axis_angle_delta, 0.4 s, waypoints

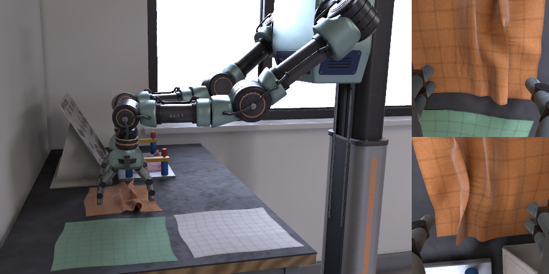R 626 -81 34, 4 13 -99, 100 1 4, 120, tips 0 -70 145, 12 68 147, -12 68 146. L 625 87 35, 3 -13 -99, -100 -1 -3, 120, tips 0 69 145, 12 -68 147, -12 -68 146. Base. Camera 650 1231 426, -21 -96 -19, -98 21 1

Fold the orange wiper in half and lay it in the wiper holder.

right position: 0.5 0.0 -0.4; rotation: -0.15 0.98 -0.14 0.2; gripper: 12.0; thumb: 0.0 0.1 0.0; index: 0.0 0.0 0.0; middle: 0.0 0.0 0.0
left position: 0.5 0.0 -0.4; rotation: 0.05 0.99 0.08 0.3; gripper: 12.1; index: 0.0 0.0 0.0; middle: 0.0 0.0 0.0
base: 0.0 0.0 0.0
